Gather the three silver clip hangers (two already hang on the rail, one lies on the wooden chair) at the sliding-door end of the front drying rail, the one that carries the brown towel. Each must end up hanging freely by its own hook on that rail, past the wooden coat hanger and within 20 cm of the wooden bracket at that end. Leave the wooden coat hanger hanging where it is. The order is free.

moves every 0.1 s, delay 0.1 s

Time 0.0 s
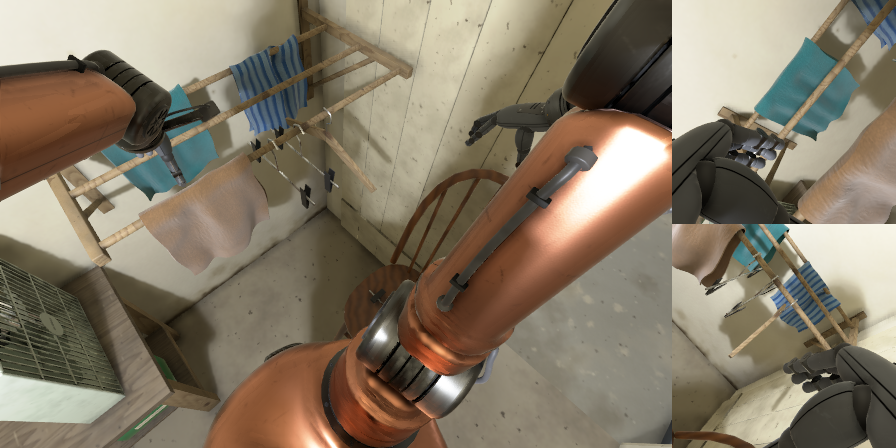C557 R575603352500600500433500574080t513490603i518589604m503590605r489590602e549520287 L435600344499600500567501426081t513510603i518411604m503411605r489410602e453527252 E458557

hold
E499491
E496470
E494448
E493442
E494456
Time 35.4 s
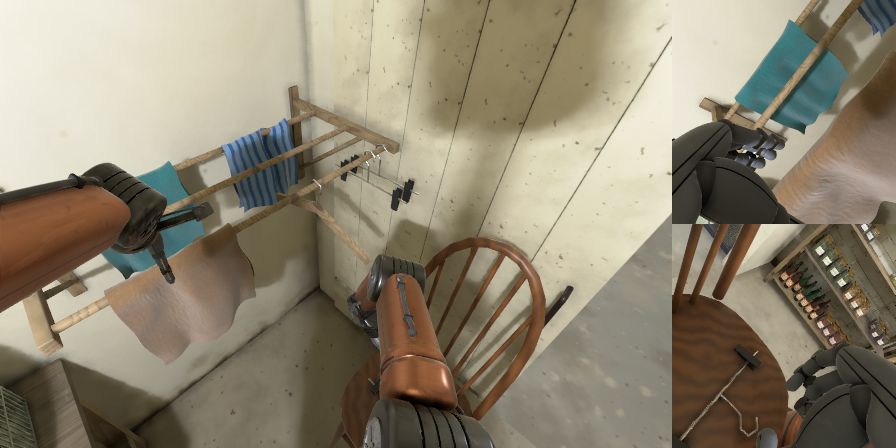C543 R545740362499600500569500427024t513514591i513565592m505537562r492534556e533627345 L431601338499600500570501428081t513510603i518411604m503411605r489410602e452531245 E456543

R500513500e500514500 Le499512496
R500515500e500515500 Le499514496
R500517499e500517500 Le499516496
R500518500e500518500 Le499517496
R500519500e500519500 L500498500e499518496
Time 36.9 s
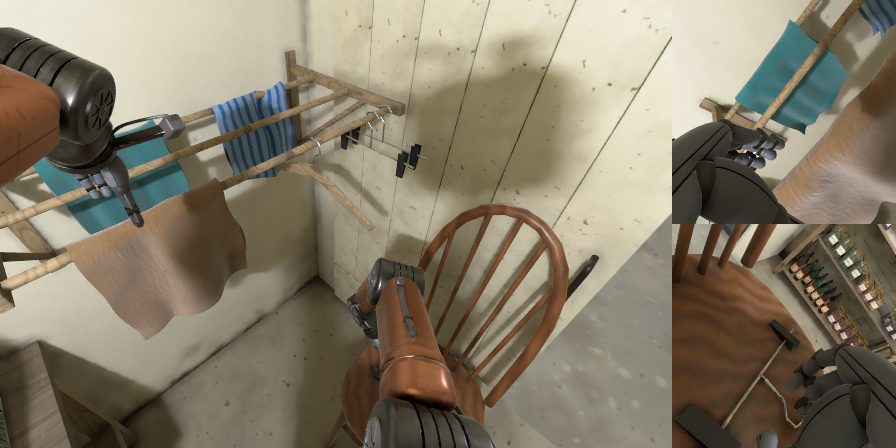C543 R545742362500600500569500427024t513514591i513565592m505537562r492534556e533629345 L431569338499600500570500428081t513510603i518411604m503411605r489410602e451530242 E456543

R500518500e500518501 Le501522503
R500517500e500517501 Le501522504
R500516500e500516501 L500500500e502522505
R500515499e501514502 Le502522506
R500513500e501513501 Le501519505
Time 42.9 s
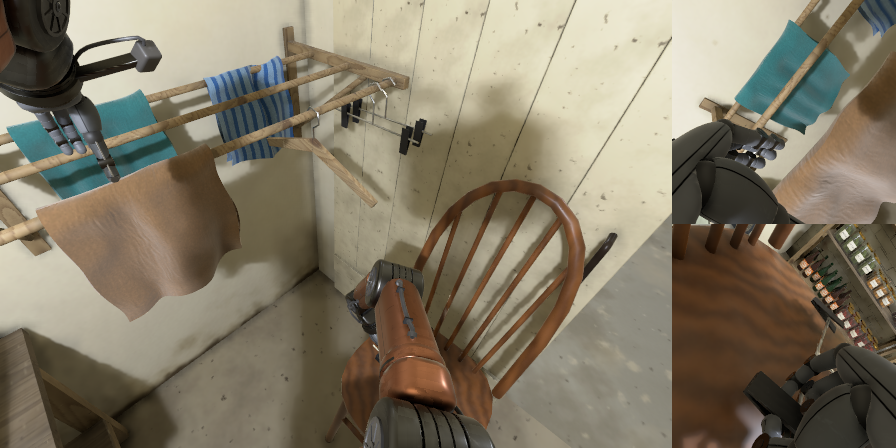C543 R544737366499600503568502427009t515524591i514553593m505538553r492536547e534625346 L431554338500600500570500428081t513510603i518411604m503411605r489410602e452532246 E456543

R499469515509509504500
R499472517510511505500
R499473518511512505500
R499473518511512505500
R498473517511512505500
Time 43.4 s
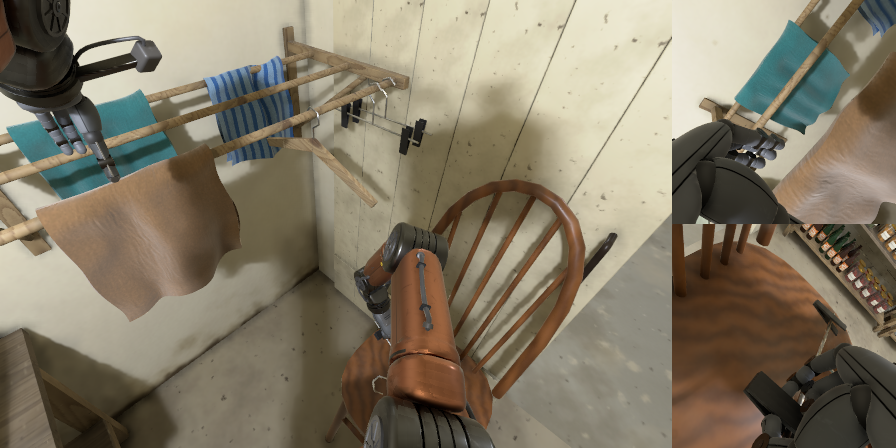C543 R543722376493597523552523418009t515524591i514553593m505538553r492536547e541607348 L431554338500600500570500428081t513510603i518411604m503411605r489410602e452532246 E456543

R499473517512512505500
R499473518512512505500e508472498
R499473518512512505500e506472497
R498474518511511505500
R498474518511511505500
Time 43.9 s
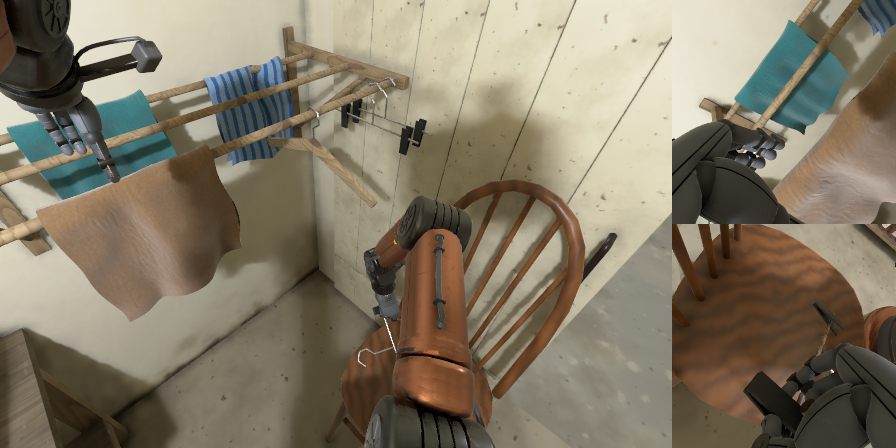C543 R542709386492590544532544416009t515524591i514553593m505538553r492536547e545594347 L431554338500600500570500428081t513510603i518411604m503411605r489410602e452532246 E456543

R499474517511512505500
R499473518512512505500
R498475517511511505500
R498485510507507503500
R500495503
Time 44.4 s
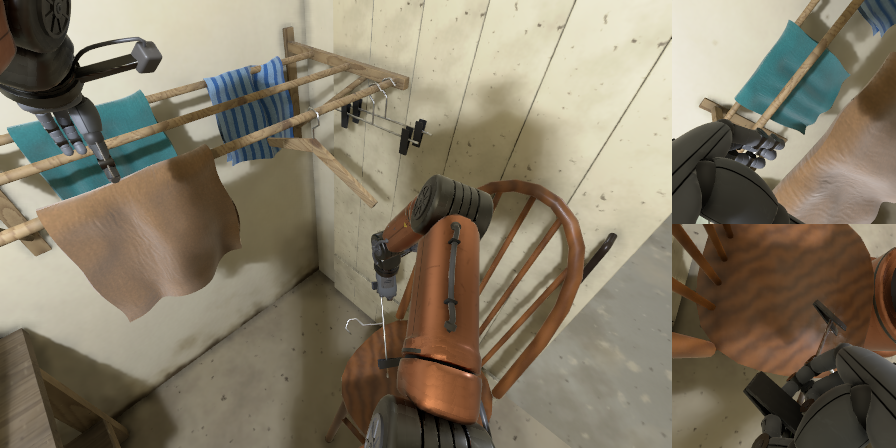C543 R542695396496578563510563423009t515524591i514553593m505538553r492536547e548582344 L431554338500600500570500428081t513510603i518411604m503411605r489410602e452532246 E456543

hold
Rt501518491i505480486
R500499500501500501500
R500494506505505503500
R500489513509510506500
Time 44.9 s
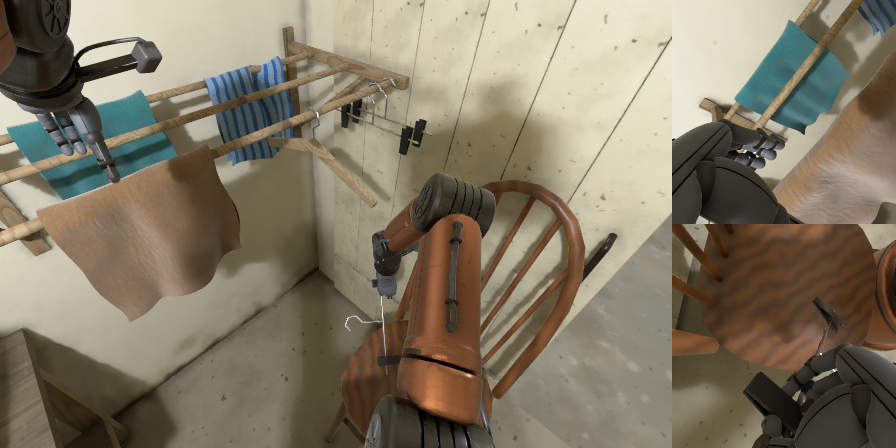C543 R542694396496576565508565424009t514524591i514553593m505538553r492536547e549581344 L431554338500600500570500428081t513510603i518411604m503411605r489410602e452532246 E456543

R499486515510511507500
R499485515511511508500
R500484515511512508500e509492494
R501484515511512508500e510494494
R501483515511511509500e509493494
